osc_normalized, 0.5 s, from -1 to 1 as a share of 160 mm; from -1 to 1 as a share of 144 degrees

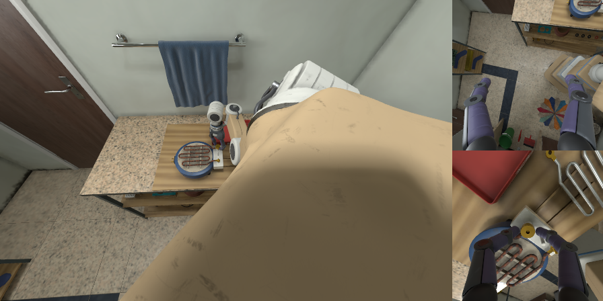R 323 -480 126, 0 0 -100, -94 34 0, 27, tips 0 -22 146, 0 22 146. L 300 275 593, 38 -20 -90, -71 -69 -15, 126, tips 0 75 146, 0 -74 147. Base. Head -63 55. Camera 70 -64 787, 25 -51 -82, -89 -46 2

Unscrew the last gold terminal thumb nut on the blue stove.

[0.001, 0.001, 0.035, -0.001, 0.001, -0.247, 0.53, 0.000, 0.000, 0.000, 0.000, 0.000, 0.000, 0.000, 0.000, 0.000, 0.000, 0.000, 0.000, -1.00, 0.000, 0.000, 0.000, 0.000, 0.000, 0.000, 0.000, 0.000, 0.000, 0.000, 0.000]
